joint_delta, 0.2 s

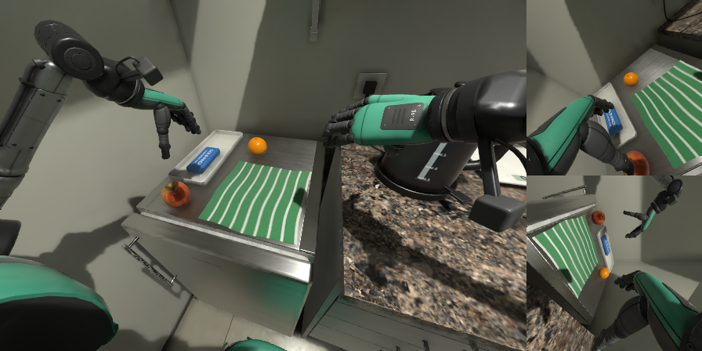R joints 101 57 -74 128 74 -50 -24, 494 -45 1068, 70 4 -71, 2 100 7, 96, tips 15 -12 123, 21 106 124, 4 106 125, -13 107 122, -28 104 102. L joints 33 69 9 124 70 -97 28, 452 351 1051, 0 0 -100, -100 0 0, 96, tips 15 12 123, 21 -106 124, 4 -106 125, -13 -107 122, -28 -104 102. Torso joints 207. Base. Camera 158 29 1263, 70 27 -66, 32 -95 -5

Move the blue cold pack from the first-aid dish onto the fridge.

R512500515508600437520500t500500500i500500500m500500500r500500500l500500500 L500500501500500500500500 B500500500
